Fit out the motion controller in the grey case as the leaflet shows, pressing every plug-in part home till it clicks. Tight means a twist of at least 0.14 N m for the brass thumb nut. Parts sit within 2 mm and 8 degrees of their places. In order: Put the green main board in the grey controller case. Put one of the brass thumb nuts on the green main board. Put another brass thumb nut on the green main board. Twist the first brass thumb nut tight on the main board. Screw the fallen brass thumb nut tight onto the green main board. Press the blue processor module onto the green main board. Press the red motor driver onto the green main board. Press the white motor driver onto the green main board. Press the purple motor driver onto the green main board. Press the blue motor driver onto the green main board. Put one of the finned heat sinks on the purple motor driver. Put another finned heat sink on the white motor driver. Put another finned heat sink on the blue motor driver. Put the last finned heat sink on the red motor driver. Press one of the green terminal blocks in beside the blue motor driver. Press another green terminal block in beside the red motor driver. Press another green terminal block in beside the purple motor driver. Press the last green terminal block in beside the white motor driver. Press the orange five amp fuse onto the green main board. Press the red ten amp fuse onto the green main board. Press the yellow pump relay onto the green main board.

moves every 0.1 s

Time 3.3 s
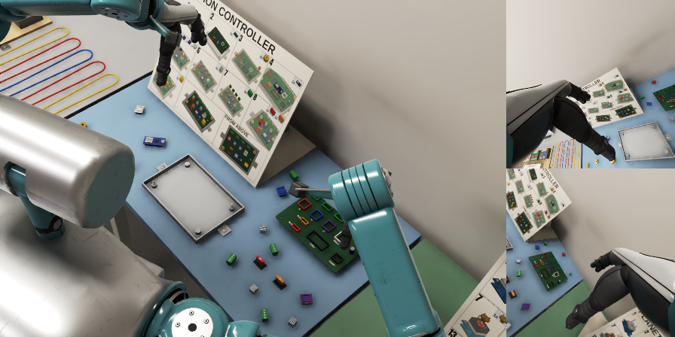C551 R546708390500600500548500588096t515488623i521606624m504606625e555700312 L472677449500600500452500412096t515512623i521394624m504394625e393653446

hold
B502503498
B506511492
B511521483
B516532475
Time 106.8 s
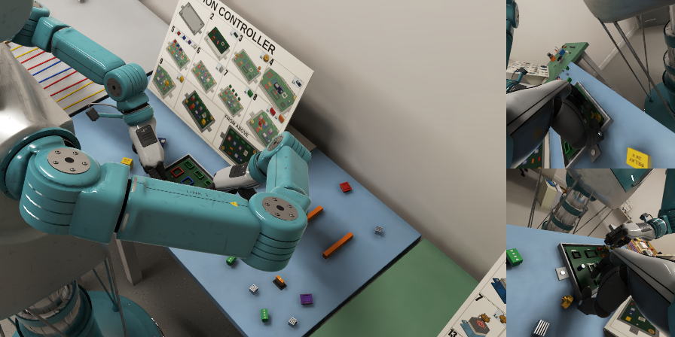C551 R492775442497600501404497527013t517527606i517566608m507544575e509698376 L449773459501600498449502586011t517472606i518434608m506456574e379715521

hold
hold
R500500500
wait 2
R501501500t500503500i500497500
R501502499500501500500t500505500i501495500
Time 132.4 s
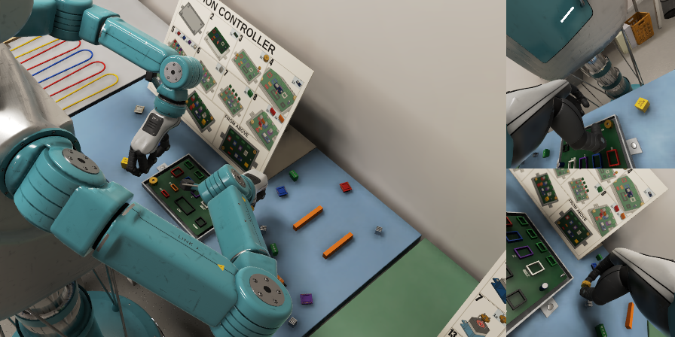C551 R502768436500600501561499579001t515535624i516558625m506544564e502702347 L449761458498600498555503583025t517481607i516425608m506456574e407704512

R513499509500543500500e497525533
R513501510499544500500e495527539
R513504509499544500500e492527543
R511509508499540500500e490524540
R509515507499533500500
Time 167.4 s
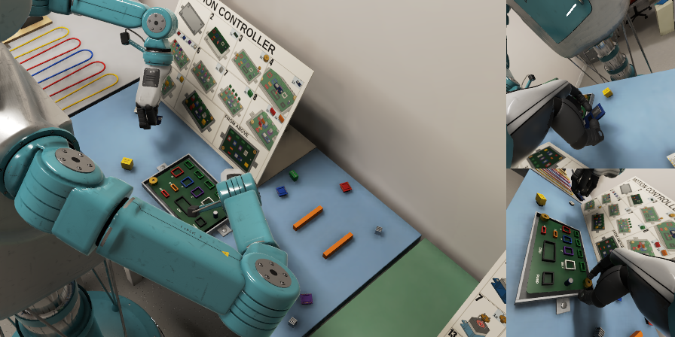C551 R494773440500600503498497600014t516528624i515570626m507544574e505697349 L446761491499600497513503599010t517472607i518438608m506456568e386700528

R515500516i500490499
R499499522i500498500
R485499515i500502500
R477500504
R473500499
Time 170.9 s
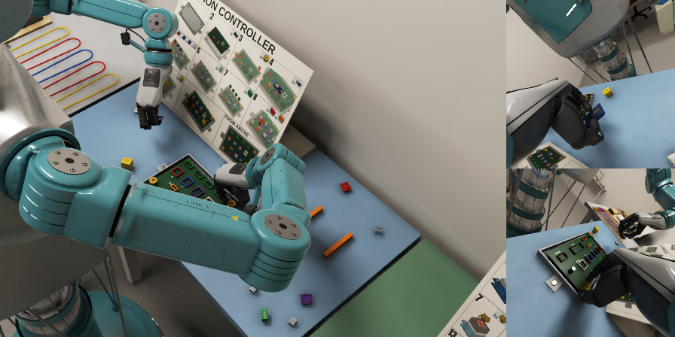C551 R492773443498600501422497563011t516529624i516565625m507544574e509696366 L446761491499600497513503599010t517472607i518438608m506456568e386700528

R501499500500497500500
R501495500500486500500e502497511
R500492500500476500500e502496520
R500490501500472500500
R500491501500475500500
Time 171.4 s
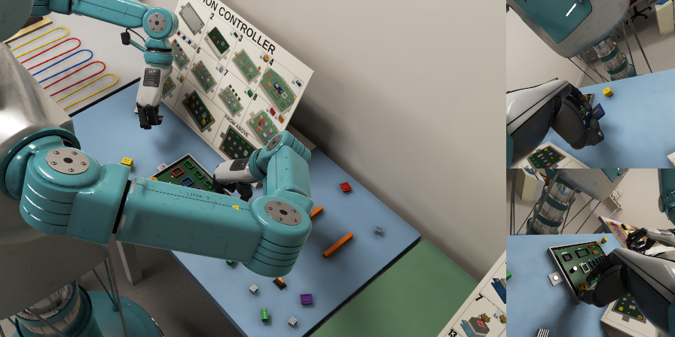C551 R493770443497600501408497538011t516529624i516565625m507544574e510694373 L446761491499600497513503599010t517472607i518438608m506456568e386700528

R500495500500485500500
hold
hold
hold
Rt499497500i499504501
Rt499487502i499513502
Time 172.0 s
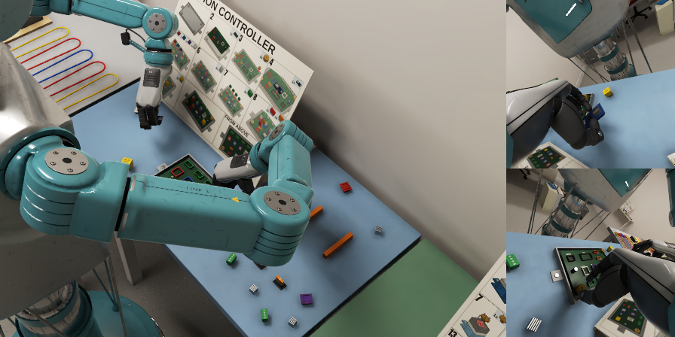C551 R493769443497600501403497526011t516529624i516565625m507544574e510694376 L446761491499600497513503599010t517472607i518438608m506456568e386700528

Rt500476502i499528502
Rt500470500i499531499
Rt501472497i501521497
Ri501513496
hold
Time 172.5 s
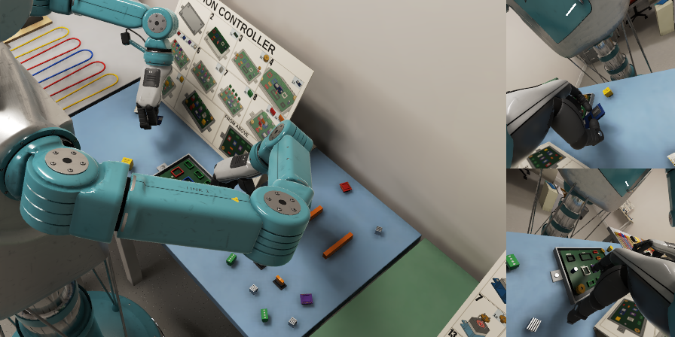C551 R493769443497600500403497526063t515494625i515598626m507544574e510694376 L446761491499600497513503599010t517472607i518438608m506456568e386700528

Rt500496499
Rt499500500i500501500
Rt500507501i500495500
Rt500512501i500490500
Rt500511501i500489497
Rt500509498i500490491
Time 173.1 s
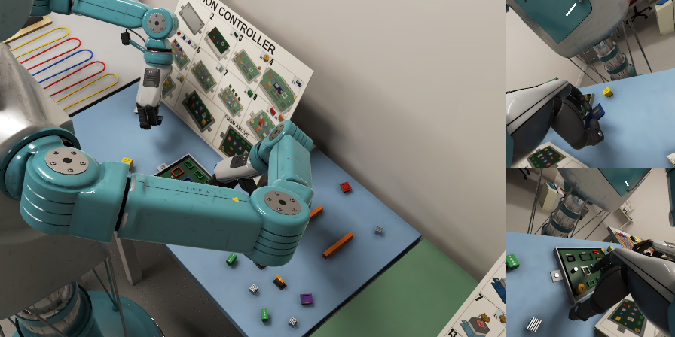C551 R493769443497600500403497526053t515499625i515590625m507544574e510694376 L446761491499600497513503599010t517472607i518438608m506456568e386700528

Rt500510492i501488483
Rt500512484i501490485
Rt500510485i501490492
Rt501510490i501490498
Rt501512496i500495500
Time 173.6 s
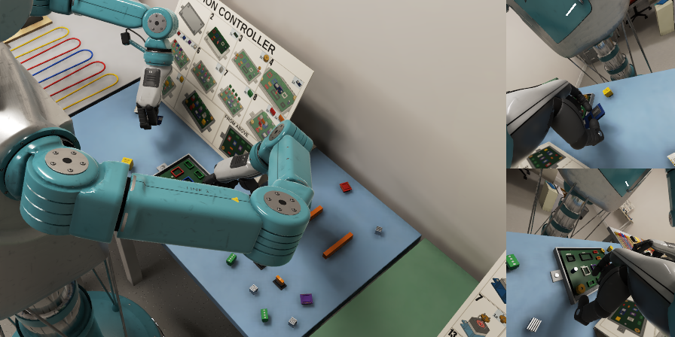C551 R493769443497600500403497526027t516516608i517572608m507544574e510694376 L446761491499600497513503599010t517472607i518438608m506456568e386700528

Rt501510498i501495500
Rt500503499
Ri500497500
Rt500499500
Rt501503500
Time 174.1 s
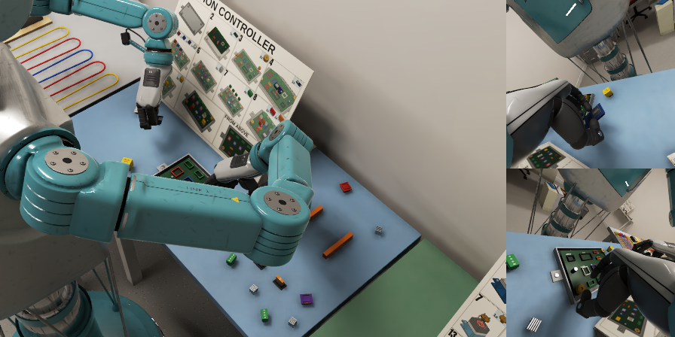C551 R493769443497600500403497526016t517524607i517567608m507544574e510694376 L446761491499600497513503599010t517472607i518438608m506456568e386700528

Rt500500499i500499500
Rt500502499i500497499m500499499
Rt500502500i500500499m500500501
Rt500502500i500498499m499500500
Ri500501501m500500501
Ri500501501
hold
R500501500
R500503500
R500504500
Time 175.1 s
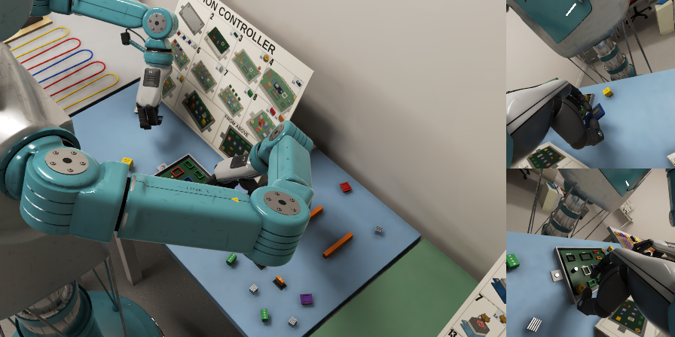C551 R493769443497600500403497526013t517527606i518566608m507543574e510695376 L446761491499600497513503599010t517472607i518438608m506456568e386700528

R500503500
R500503500
R500503500
R500504500
R500504500
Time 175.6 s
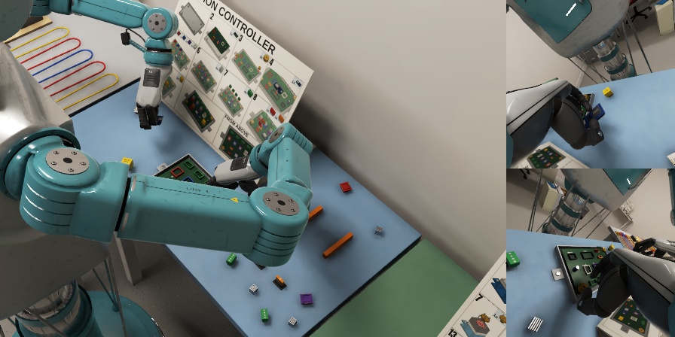C551 R493771443497600500403497526013t517527606i518566608m507543574e509696377 L446761491499600497513503599010t517472607i518438608m506456568e386700528

R500503500
R500503500
R500503500
R500504500
R500503500
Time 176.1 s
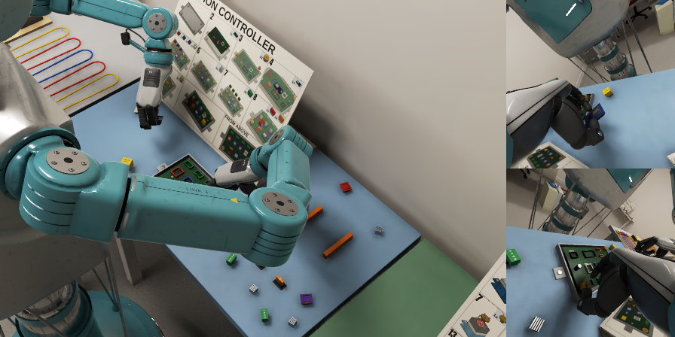C551 R493773443497600500403497526013t517527606i518566608m507543574e509697377 L446761491499600497513503599010t517472607i518438608m506456568e386700528

R500502500
hold
hold
R500503500
R500506501
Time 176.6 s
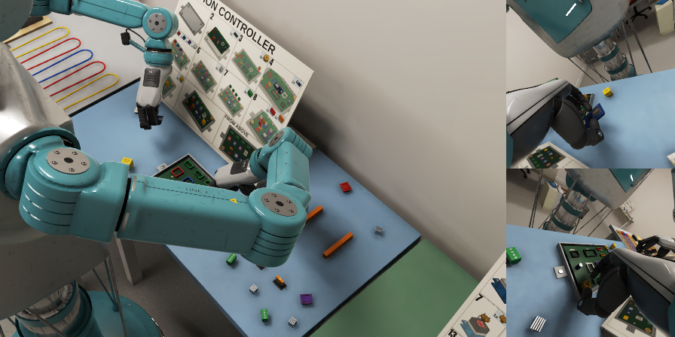C551 R493774443497600500403497526013t517527606i518566608m507543574e509697377 L446761491499600497513503599010t517472607i518438608m506456568e386700528

R500505501
hold
R500501500
hold
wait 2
R500501500t501504501i501495500
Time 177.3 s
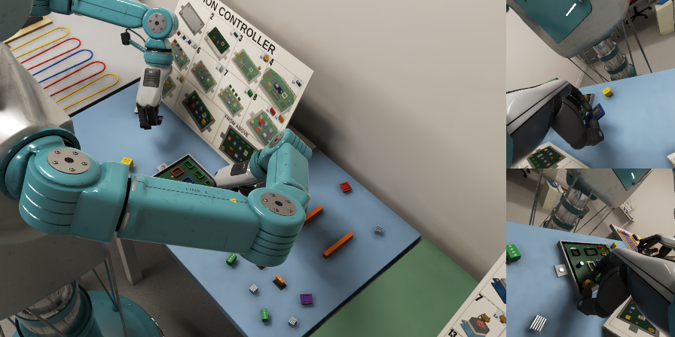C551 R493776443497600500403497526013t517527606i518566608m507543574e508698378 L446761491499600497513503599010t517472607i518438608m506456568e386700528

R500502500500501499500
R500502501i500495500
R500502500t500503500i500495500
Ri500495500
R501501500500501500500t500502500i500500499
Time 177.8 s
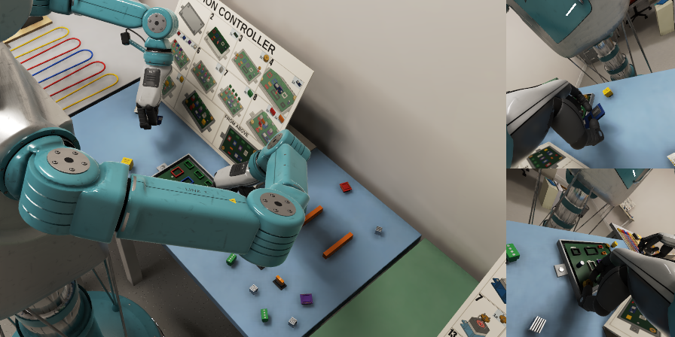C551 R492776444498600501404498527005t518532607i518560608m507543574e508698378 L446761491499600497513503599010t517472607i518438608m506456568e386700528

R501501500500502500500t500501498i501497498
R501501500500502500500t501508496i502490495m500500497
R501500500500502500500t501513493i503484492
R501500499500502500500t502515492i503483490m500500497
R501501499500503500500t502517491i504482489m500500497
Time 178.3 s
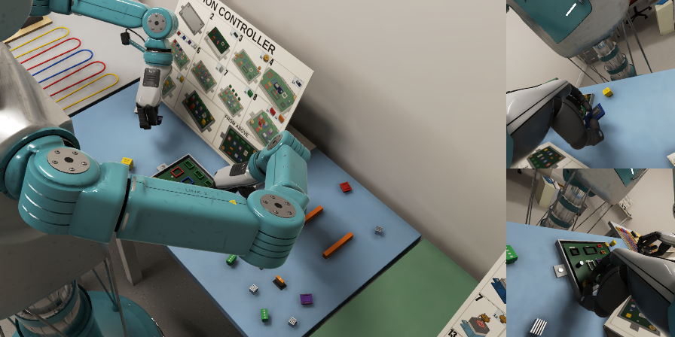C551 R492776444498600501405498530004t518533606i519560608m507544571e508698377 L446761491499600497513503599010t517472607i518438608m506456568e386700528

R501501499500503500500m500500497
R501501499500503500500m500500497
R501501500500504500500m500500497
R501501500500504500500
R501501500500505500500i504481488m500500497
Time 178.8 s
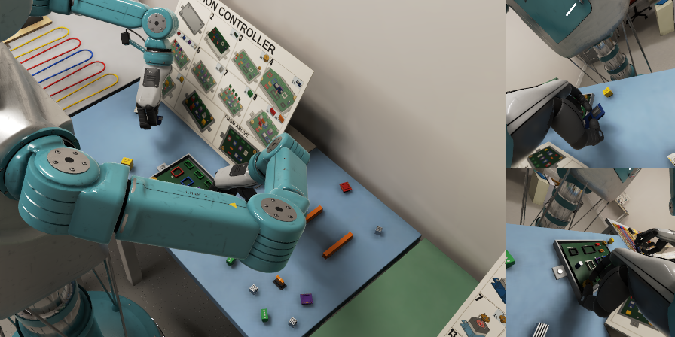C551 R492776444498600501406498535004t517533606i518560609m507544567e508698376 L446761491499600497513503599010t517472607i518438608m506456568e386700528

R501501500500505500500
R501501500500505500500e502497497
R501501499500505500500m500501498
R501501499500506500500
R501501499500506500500
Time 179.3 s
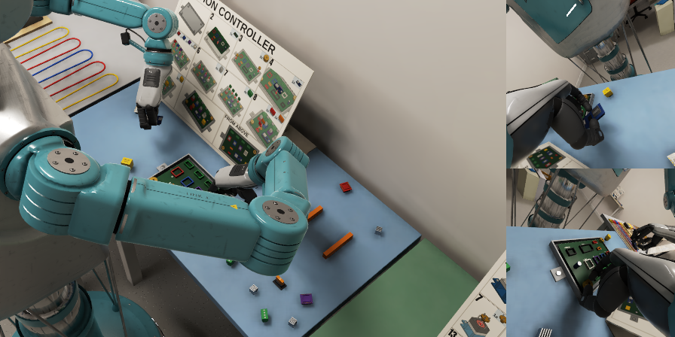C551 R492776444498600501410498543004t517533607i519560609m507544563e509697373 L446761491499600497513503599010t517472607i518438608m506456568e386701528

R501501499500506500500
R501501500500507500500
R501501500500507500500
R501501499500507500500
R501501499500508500500
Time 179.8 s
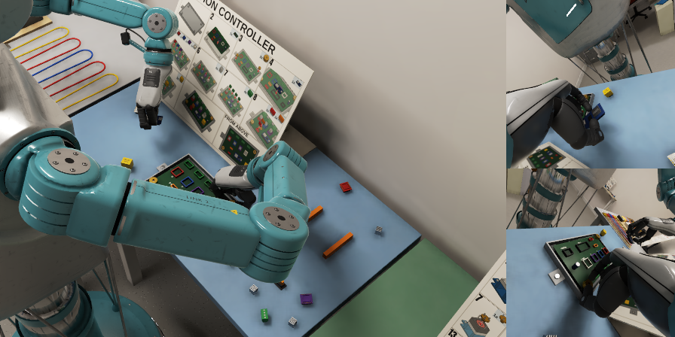C551 R493776444498600501415498552004t517533607i519560609m507545563e509697370 L446761491499600497513503599010t517472607i518438608m506456568e386701528

R501501500500508500500
R501501500500508500500
R501501500500509500500
R501501500500510500500
R501501499500517500500
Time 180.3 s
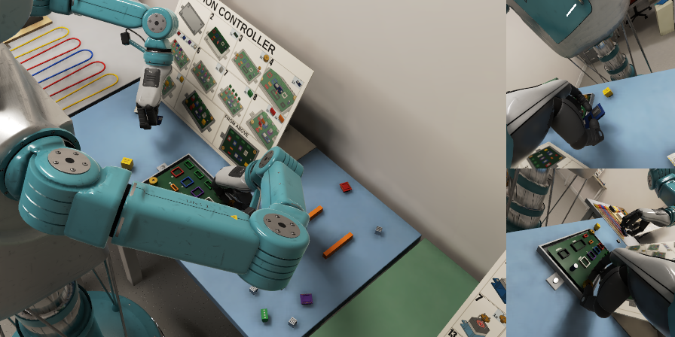C551 R493776444499600501424498565005t516533607i519560609m507545563e509696367 L446761491499600497513503599010t517472607i518438608m506456568e386701528

R502501499500525500500e501492485
R502502499500529500500
R502501499500528500500
R501501499501518501500
Rt506517491
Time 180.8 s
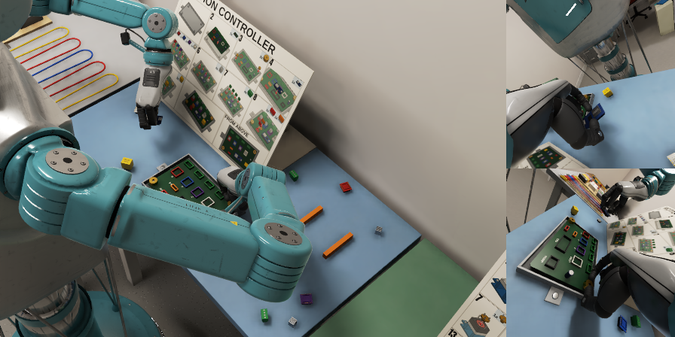C551 R493776443499600502457498590005t515533607i519560609m507545563e510693360 L446761491499600497513503599010t517472607i518438608m506456568e386700528

R501501500500502500500
hold
hold
hold
R501502499500511500500
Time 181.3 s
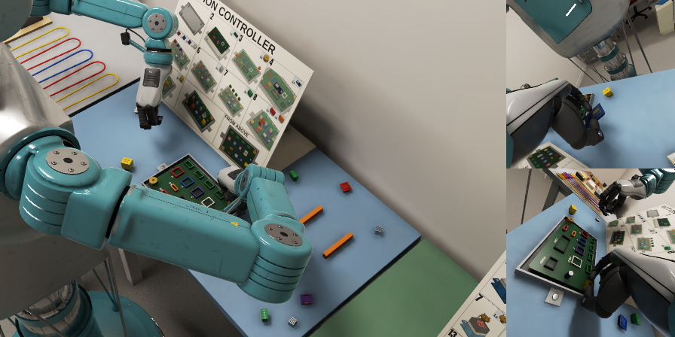C551 R493776443499600502458498591005t515533607i519560609m507545563e510693360 L446761491499600497513503599010t517472607i518438608m506456568e386700528

R501502499500522500500
R500502499500527500500
R500501499500526501500
R501501499500517501500t508517490
R501501499500507500500
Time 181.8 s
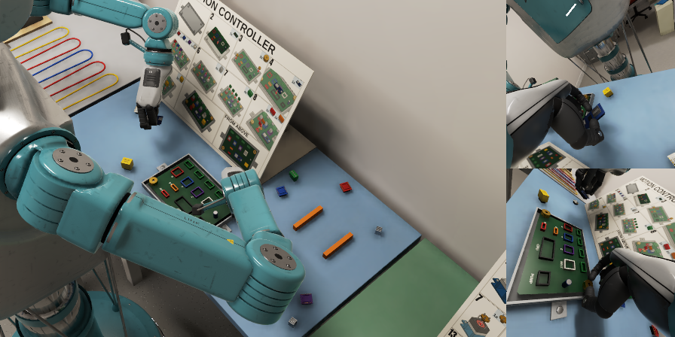C551 R493776444500600502494498600004t513533607i519559608m507545563e507697354 L446761491499600497513503599010t517472607i518438608m506456568e386700528

R500502499
hold
hold
R498502499500511500500
R498502499500521500500t508518489i503483489
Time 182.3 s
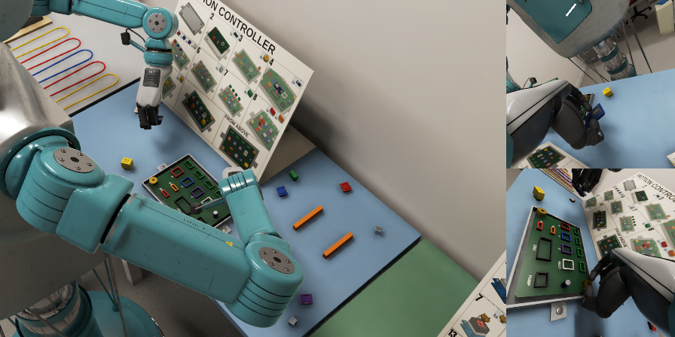C551 R493776444501600502500498600004t515532607i519559608m507545563e505699353 L446761491499600497513503599010t517472607i518438608m506456568e386700528

R498502499500526500500
R498502499500526500500
R498502499500527501500
R498502499501525501500e491517503
R498502500501517500500
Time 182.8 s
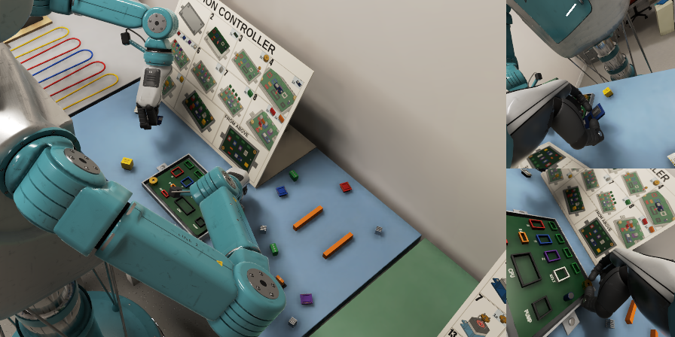C551 R493776443501600502540498592004t514533607i519559608m507545563e500709352 L446761491499600497513503599010t517472607i518438608m506456568e386701528

hold
Rt510518489
R499502499
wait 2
Rt506510495i501491495 L499501493500505500500
R499500499t499500500i500499500 L497503484500512500500t499498499i501506497
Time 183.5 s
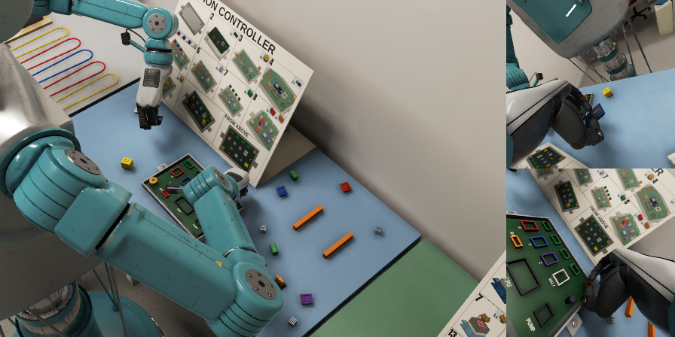C551 R493776443502600502548497588004t514533607i519559608m507545563e499710352 L446761491499600497513503599010t517472607i518438608m506456568e386701527

R499496499t500499500i500501500 L494506469500523500500
R501491499t500498500i500502500 L492509456500532500500
R508485498t500497500i500502499 L491510449500536500500
R516481495t501492500i499508500m500499505 L491510452500535500500
R525476492t501489500i498512499m500500506 L493507464500527500500
